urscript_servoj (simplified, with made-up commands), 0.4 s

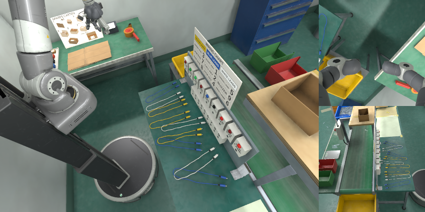R joints -17 30 23 98 -31 64 -62, 519 319 1216, 0 0 -100, 0 100 0, 34, tips 0 -30 158, 30 121 160, 0 27 160, -30 121 160. Torso joints 986. Base. Camera 60 -641 1781, 35 43 -83, 64 -76 -13
servoj([-0.3035, 0.5237, 0.3961, 1.7090, -0.5445, 1.1219, -1.0842])
rq_move(197)
set_thumb([0.000, -0.030, 0.158])
set_index([0.030, 0.121, 0.160])
set_middle([0.000, 0.027, 0.160])
set_ring([-0.030, 0.121, 0.160])
set_torso([0.986])
set_base([0.000, 0.000, 0.0000])

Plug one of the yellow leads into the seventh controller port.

servoj([-0.3018, 0.5226, 0.3964, 1.7109, -0.5435, 1.1204, -1.0853])
rq_move(198)
set_index([0.030, 0.125, 0.156])
set_ring([-0.030, 0.125, 0.156])
set_base([0.000, 0.000, -0.2208])
